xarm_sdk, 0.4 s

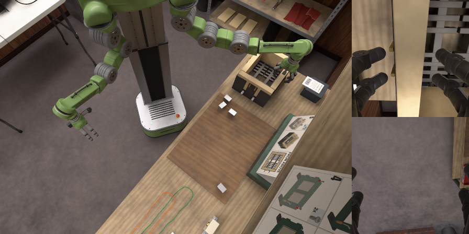R 374 -462 157, 0 0 -100, 89 46 0, 126, tips 18 -74 147, 18 74 147, -18 74 147, -18 -74 147. L 382 732 162, 0 0 -100, -82 -57 0, 60, tips 18 38 146, 18 -38 146, -18 -38 146, -18 38 147. Base. Camera 943 -63 1305, -39 8 -92, 28 96 -3
right.set_servo_cartesian([374.2, -461.8, 156.6, 179.9, 0.2, 117.7])
right.set_gripper_position(850)
right.move_thumb(18.4, -73.8, 146.7)
right.move_index(18.4, 73.7, 146.7)
right.move_middle(-18.4, 73.7, 146.7)
right.move_ring(-18.4, -73.7, 146.7)
left.set_servo_cartesian([382.2, 731.5, 162.4, -179.9, -0.1, -55.1])
left.set_gripper_position(404)
left.move_thumb(18.5, 37.8, 146.4)
left.move_index(18.4, -38.1, 146.4)
left.move_middle(-18.4, -38.1, 146.4)
left.move_ring(-18.4, 37.7, 146.7)
base.move(0.0, 0.0, 0.0)

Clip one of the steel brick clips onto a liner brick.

right.set_servo_cartesian([374.2, -461.8, 156.7, 179.9, 0.2, 117.7])
left.set_servo_cartesian([384.3, 722.8, 196.4, -179.9, -0.1, -55.1])
left.set_gripper_position(402)
left.move_thumb(18.5, 38.3, 146.6)
left.move_index(18.4, -38.0, 146.2)
left.move_middle(-18.4, -38.0, 146.3)
left.move_ring(-18.4, 38.2, 147.0)
base.move(-0.1, 0.0, 0.0)
